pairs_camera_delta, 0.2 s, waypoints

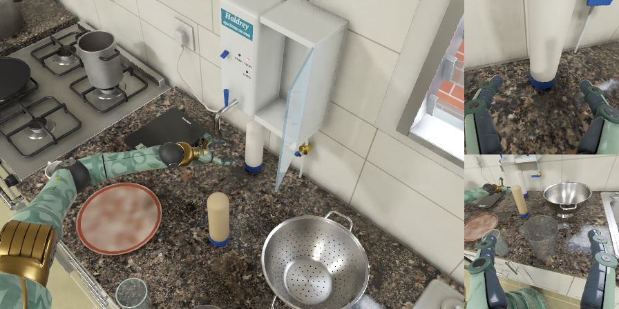R -110 377 621, 42 -45 79, 89 40 -24, 83, tips 0 -50 96, 0 49 97. L -12 -7 1211, 87 -5 50, 39 70 -60, 73, tips 0 42 96, 0 -42 97. Camera 1010, 0 -65 -76

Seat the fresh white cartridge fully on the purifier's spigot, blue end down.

R: position x=+1 y=+0 z=+0 | L: position x=+50 y=-6 z=+14 rotation rx=+0.1 ry=+0.0 rz=+0.0 grip=-33 thumb thumb_x=+0 thumb_y=-20 thumb_z=+0 index index_x=+0 index_y=+27 index_z=-1
